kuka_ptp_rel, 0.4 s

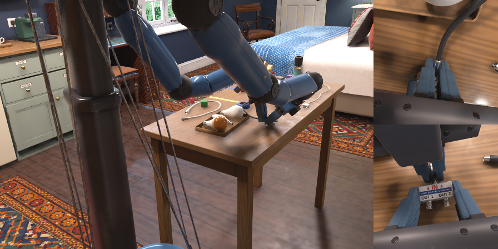R joints -12 40 47 40 -92 82, 597 36 32, -21 61 -76, 94 33 0, 54. L joints -11 24 81 11 -99 -57, 583 74 25, 6 -20 -98, 94 33 -1, 11. Torso joints 628. Base. Camera -383 -887 559, 49 78 -38, 84 -55 -5

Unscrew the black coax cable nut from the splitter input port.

R: PTP_REL {A1 0.00, A2 -0.11, A3 0.25, A4 0.00, A5 -0.09, A6 0.07}
R: GRIP(44.1)
L: PTP_REL {A1 3.28, A2 10.86, A3 -20.22, A4 8.21, A5 -6.16, A6 -0.23}
L: GRIP(7.3)
